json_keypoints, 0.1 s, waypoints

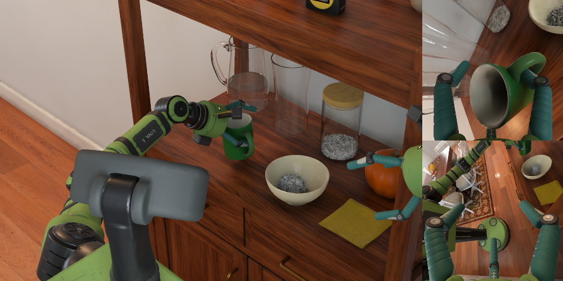R 494 -70 333, -14 81 -57, 98 18 1, 102. L 721 440 98, 82 -24 -52, -46 -82 -35, 90. Camera -323 -576 1080, 55 61 -57, 72 -69 -4
{"right": {"points": [511.5, -167.9, 401.3, 434.2, -81.3, 333.1, 554.2, -59.6, 333.7]}, "left": {"points": [623.0, 467.9, 160.5, 696.2, 394.6, 78.6, 746.8, 484.7, 117.4]}}

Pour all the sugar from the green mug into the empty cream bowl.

{"right": {"points": [511.2, -168.1, 401.4, 433.9, -81.5, 333.2, 553.9, -59.8, 333.8]}, "left": {"points": [622.1, 472.3, 131.2, 696.2, 408.4, 45.4, 743.6, 487.1, 86.9]}}
